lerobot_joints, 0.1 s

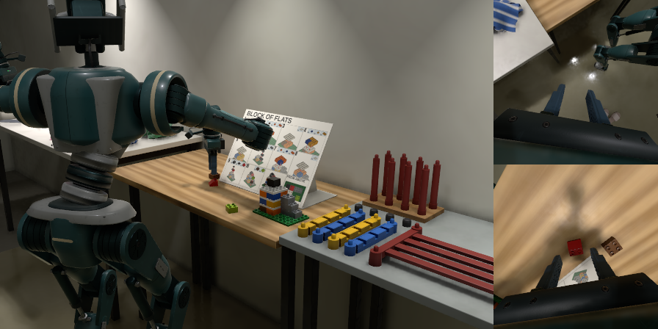R joints 57 41 -65 100 -113 96 114, 457 -193 64, 0 0 -100, 88 48 0, 54. L joints 98 102 -70 99 114 -112 -70, 285 501 322, 9 -33 -94, -97 -24 -1, 40. Torso joints 339. Base. Camera -1185 -809 584, 92 27 -28, 28 -96 -1
{"right_j1.pos": 57.2, "right_j2.pos": 41.0, "right_j3.pos": -65.0, "right_j4.pos": 100.2, "right_j5.pos": -113.3, "right_j6.pos": 96.2, "right_j7.pos": 114.1, "right_grip.pos": 49, "left_j1.pos": 98.1, "left_j2.pos": 101.9, "left_j3.pos": -69.6, "left_j4.pos": 98.5, "left_j5.pos": 114.0, "left_j6.pos": -112.5, "left_j7.pos": -69.8, "left_grip.pos": 37, "t1.pos": 338.7, "forward.pos": 0.0, "left.pos": 0.0, "turn_left.pos": 0.0}

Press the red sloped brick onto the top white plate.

{"right_j1.pos": 57.2, "right_j2.pos": 41.1, "right_j3.pos": -64.9, "right_j4.pos": 100.3, "right_j5.pos": -113.4, "right_j6.pos": 96.1, "right_j7.pos": 114.2, "right_grip.pos": 49, "left_j1.pos": 98.1, "left_j2.pos": 101.9, "left_j3.pos": -69.6, "left_j4.pos": 98.5, "left_j5.pos": 114.0, "left_j6.pos": -112.5, "left_j7.pos": -69.8, "left_grip.pos": 37, "t1.pos": 338.7, "forward.pos": 0.0, "left.pos": 0.0, "turn_left.pos": 0.0}
